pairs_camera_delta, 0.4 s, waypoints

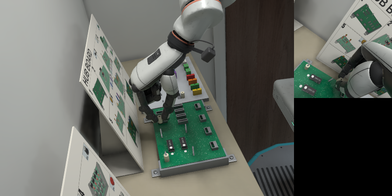R 31 46 774, 16 80 57, -98 18 3, 0, tips 21 51 176, 23 79 178, 9 64 89, -14 61 79, -31 60 72. Camera 561, -17 -81 -57

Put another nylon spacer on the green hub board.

position x=-1 y=+15 z=-10 rotation rx=-0.8 ry=-0.7 rz=-0.5 thumb thumb_x=+1 thumb_y=+9 thumb_z=-3 index index_x=+1 index_y=-9 index_z=-3 middle middle_x=+0 middle_y=+0 middle_z=+0 ring ring_x=+0 ring_y=+0 ring_z=+0 little little_x=+1 little_y=+0 little_z=+0
